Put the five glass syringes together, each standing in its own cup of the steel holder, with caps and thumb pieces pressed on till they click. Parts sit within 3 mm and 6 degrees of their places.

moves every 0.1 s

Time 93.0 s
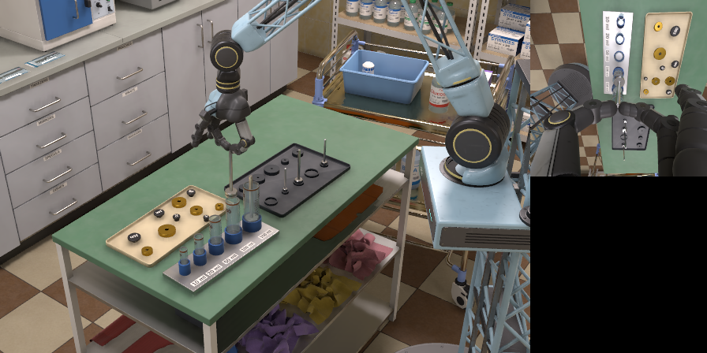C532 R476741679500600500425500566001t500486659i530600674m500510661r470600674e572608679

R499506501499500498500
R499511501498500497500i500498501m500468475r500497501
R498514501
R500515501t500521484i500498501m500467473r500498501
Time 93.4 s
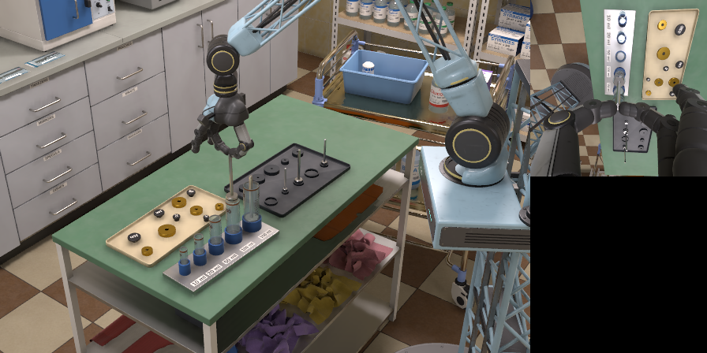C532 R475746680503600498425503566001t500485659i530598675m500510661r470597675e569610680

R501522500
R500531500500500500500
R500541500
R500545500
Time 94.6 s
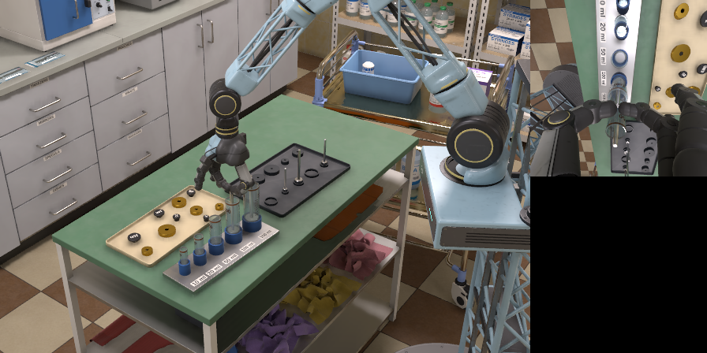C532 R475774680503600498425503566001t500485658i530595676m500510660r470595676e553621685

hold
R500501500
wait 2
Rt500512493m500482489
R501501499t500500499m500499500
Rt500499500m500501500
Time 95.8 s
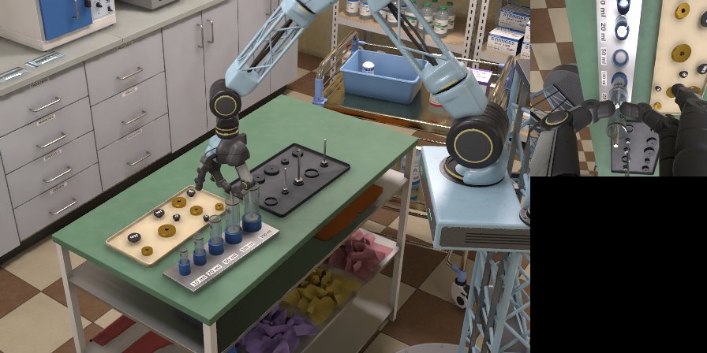C532 R476774679503600498425504566009t500481658i530596675m500513660r470596675e554621684

Rt500496500i500517491r500520489
Ri500516490r500519488
Ri500515489r500516489
Rt500501500i500512490r500511492
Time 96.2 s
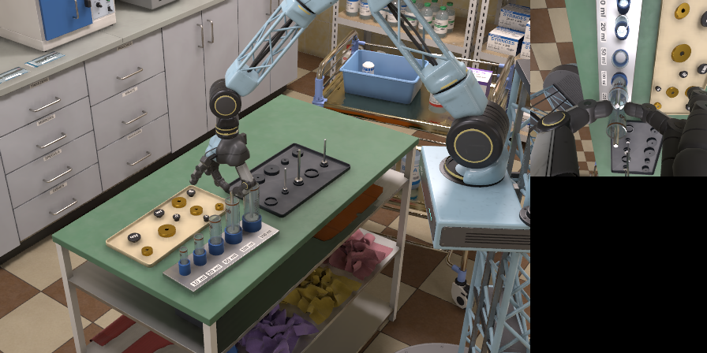C532 R476774679503600498425504566017t500478658i530617663m500519661r470619661e554621684

Ri500509493r500507494
Ri500505496
Rr500503498
hold
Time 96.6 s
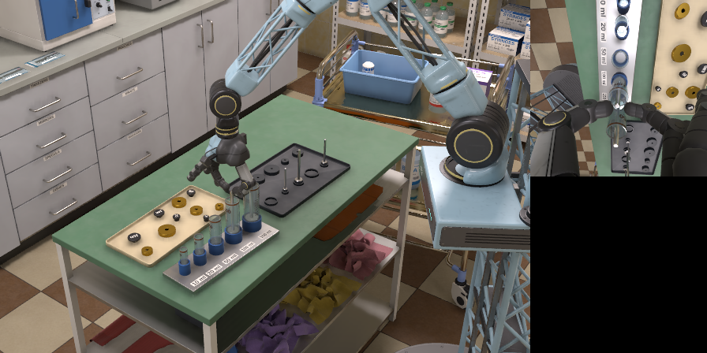C532 R476774679503600498425503566016t500479658i530624657m500519661r470621661e554621684

Rr500504496
hold
R500491500
R501475501
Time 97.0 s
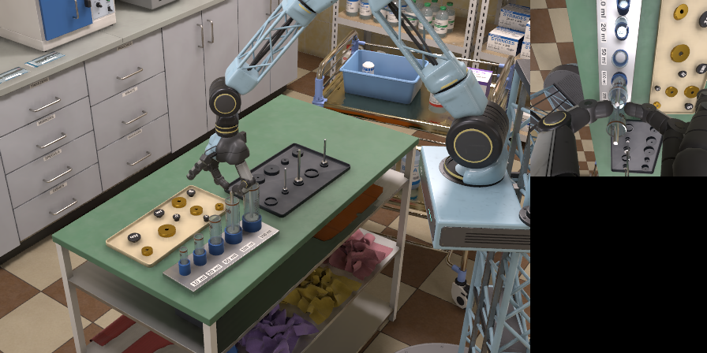C532 R475773679503600498425504566016t500479658i530624657m500519661r470625657e554621684

R507471510
R517482527
R525496540500500500500
R527503544
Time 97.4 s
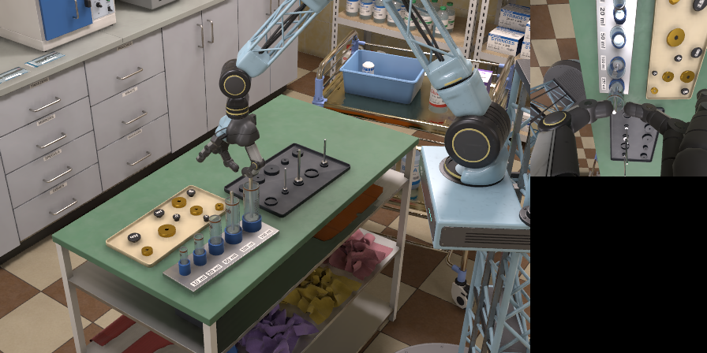C532 R482765689502600498425503566016t500479658i530624657m500519661r470625657e563615687

R528505543
R528505544501500500500e517497519
R528505545
R529505544
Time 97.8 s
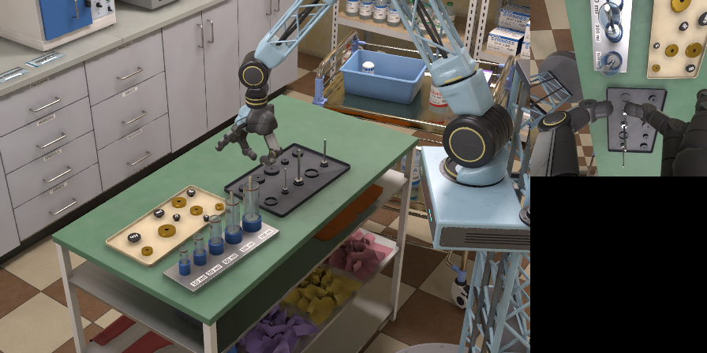C532 R496768711502600499425502566016t500479658i530624657m500519661r470625657e571614695

R528505543
R528505544501500501500
R528505545
R528505544
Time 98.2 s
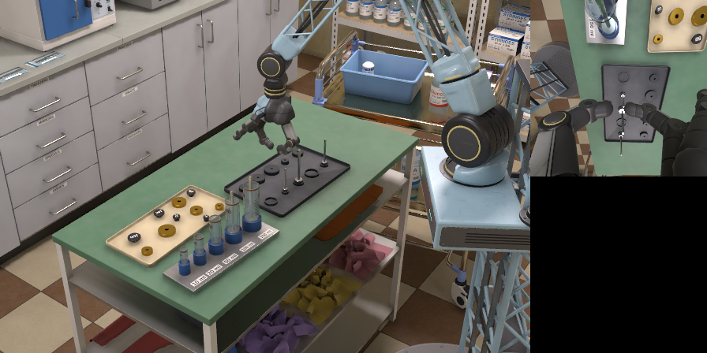C532 R508770730501600499424501565016t500479658i530624657m500519661r470625657e577613702

R528506544
R528506544e515503522
R528507543e515504523
R527509542
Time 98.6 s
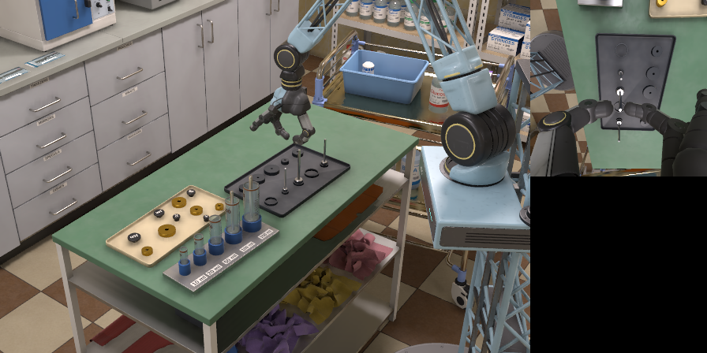C532 R520773749501600499424501565016t500479658i530624657m500519661r470625657e584614711

R521515534501500501500
R513522521
R506521509
R501511502
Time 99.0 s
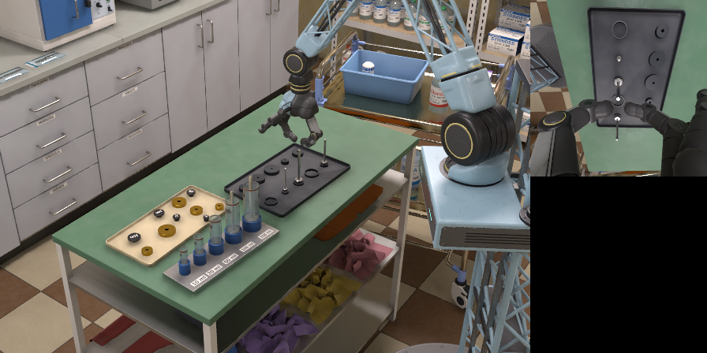C532 R525781757500600499424500565016t500479658i530624657m500519661r470625657e584619719

hold
hold
hold
R500507501
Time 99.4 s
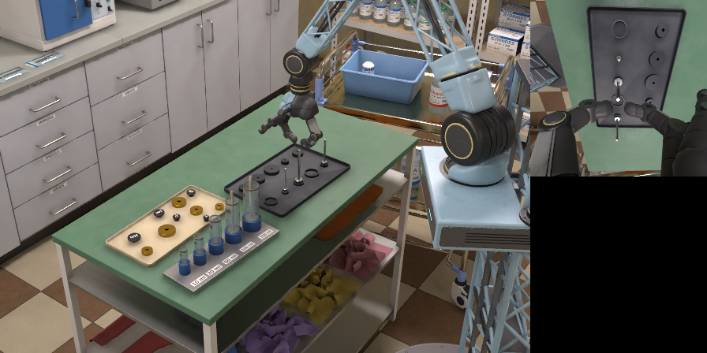C532 R525781757500600500424500565016t500479658i530624657m500519661r470625657e584619719

R501514501
R501516501
R501513501
R501508500
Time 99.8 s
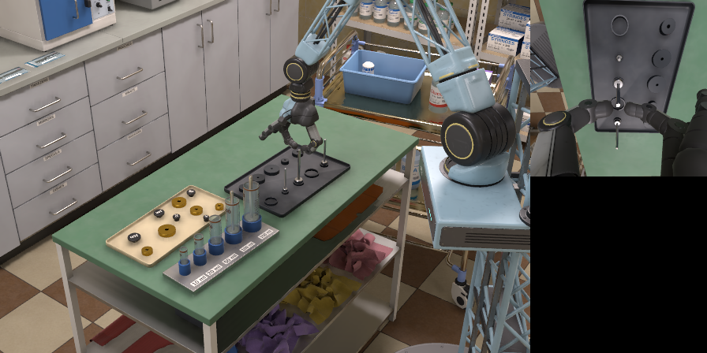C532 R525787757500600500424500565016t500479658i530624657m500519661r470625657e581622722

hold
hold
hold
Rt500504500m500496500
